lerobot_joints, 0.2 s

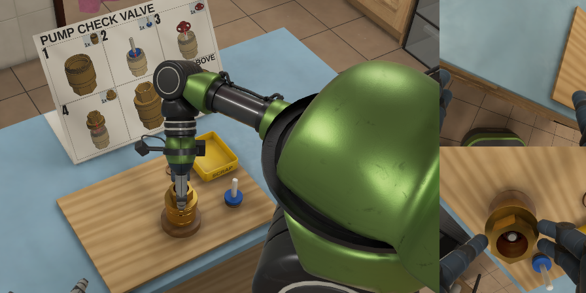R joints -8 29 58 32 -111 57, 579 -92 117, 0 -1 -100, 73 -68 1, 53, tips 0 -36 145, 12 34 147, -12 34 147. L joints 26 -1 84 67 -85 53, 534 256 100, 53 -27 -81, 6 -93 35, 126, tips 0 75 145, 12 -74 147, -12 -74 147. Torso joints 829. Camera -38 517 1128, 46 -53 -71, -73 -68 4
{"right_j1.pos": -8.5, "right_j2.pos": 28.9, "right_j3.pos": 57.7, "right_j4.pos": 32.1, "right_j5.pos": -110.6, "right_j6.pos": 56.7, "right_grip.pos": 42, "right_thumb_x.pos": 0.0, "right_thumb_y.pos": -35.7, "right_thumb_z.pos": 145.4, "right_index_x.pos": 11.5, "right_index_y.pos": 34.2, "right_index_z.pos": 146.5, "right_middle_x.pos": -11.5, "right_middle_y.pos": 34.1, "right_middle_z.pos": 146.9, "left_j1.pos": 26.0, "left_j2.pos": -1.0, "left_j3.pos": 84.1, "left_j4.pos": 67.3, "left_j5.pos": -84.8, "left_j6.pos": 53.5, "left_grip.pos": 100, "left_thumb_x.pos": 0.0, "left_thumb_y.pos": 75.2, "left_thumb_z.pos": 145.4, "left_index_x.pos": 11.5, "left_index_y.pos": -74.1, "left_index_z.pos": 146.5, "left_middle_x.pos": -11.5, "left_middle_y.pos": -74.1, "left_middle_z.pos": 146.5, "t1.pos": 828.9}

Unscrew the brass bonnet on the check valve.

{"right_j1.pos": -6.8, "right_j2.pos": 22.0, "right_j3.pos": 68.4, "right_j4.pos": 39.4, "right_j5.pos": -96.0, "right_j6.pos": 83.9, "right_grip.pos": 42, "right_thumb_x.pos": 0.0, "right_thumb_y.pos": -36.1, "right_thumb_z.pos": 145.6, "right_index_x.pos": 11.5, "right_index_y.pos": 33.7, "right_index_z.pos": 146.5, "right_middle_x.pos": -11.5, "right_middle_y.pos": 33.9, "right_middle_z.pos": 146.9, "left_j1.pos": 26.0, "left_j2.pos": -1.0, "left_j3.pos": 84.2, "left_j4.pos": 67.3, "left_j5.pos": -84.8, "left_j6.pos": 53.5, "left_grip.pos": 100, "left_thumb_x.pos": 0.0, "left_thumb_y.pos": 75.2, "left_thumb_z.pos": 145.4, "left_index_x.pos": 11.5, "left_index_y.pos": -74.1, "left_index_z.pos": 146.5, "left_middle_x.pos": -11.5, "left_middle_y.pos": -74.1, "left_middle_z.pos": 146.5, "t1.pos": 828.9}
